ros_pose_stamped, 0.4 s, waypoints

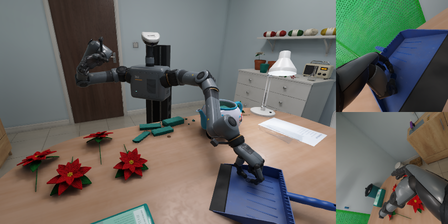R 543 -55 376, 57 81 -15, 77 -59 -25, 96, tips 17 -13 122, 29 106 124, 6 107 125, -18 107 121. L 649 703 7, 9 17 -98, -47 -86 -19, 7, tips 17 -29 107, 25 -61 110, 6 -45 65, -13 -42 58. Camera 1214 577 477, -87 -32 -38, -35 94 2
right_pose: {position: {x: 0.5428, y: -0.0555, z: 0.3763}, orientation: {x: -0.713, y: -0.261, z: -0.534, w: 0.373}}
right_gripper: {position: 0.0960}
right_thumb: {thumb_x: 0.0169, thumb_y: -0.0127, thumb_z: 0.1219}
right_index: {index_x: 0.0291, index_y: 0.1059, index_z: 0.1235}
right_middle: {middle_x: 0.0056, middle_y: 0.1070, middle_z: 0.1246}
right_ring: {ring_x: -0.0180, ring_y: 0.1068, ring_z: 0.1211}
left_pose: {position: {x: 0.6492, y: 0.7028, z: 0.0065}, orientation: {x: -0.964, y: 0.248, z: -0.023, w: 0.092}}
left_gripper: {position: 0.0073}
left_thumb: {thumb_x: 0.0169, thumb_y: -0.0290, thumb_z: 0.1073}
left_index: {index_x: 0.0252, index_y: -0.0607, index_z: 0.1097}
left_middle: {middle_x: 0.0056, middle_y: -0.0448, middle_z: 0.0648}
left_ring: {ring_x: -0.0135, ring_y: -0.0424, ring_z: 0.0581}

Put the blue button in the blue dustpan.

right_pose: {position: {x: 0.5431, y: -0.0552, z: 0.3765}, orientation: {x: -0.713, y: -0.260, z: -0.534, w: 0.372}}
left_pose: {position: {x: 0.6486, y: 0.6994, z: 0.0251}, orientation: {x: -0.963, y: 0.249, z: -0.025, w: 0.095}}
left_gripper: {position: 0.0153}
left_thumb: {thumb_x: 0.0169, thumb_y: -0.0229, thumb_z: 0.1077}
left_index: {index_x: 0.0258, index_y: -0.0673, index_z: 0.1092}
left_middle: {middle_x: 0.0056, middle_y: -0.0443, middle_z: 0.0668}
left_ring: {ring_x: -0.0134, ring_y: -0.0419, ring_z: 0.0595}
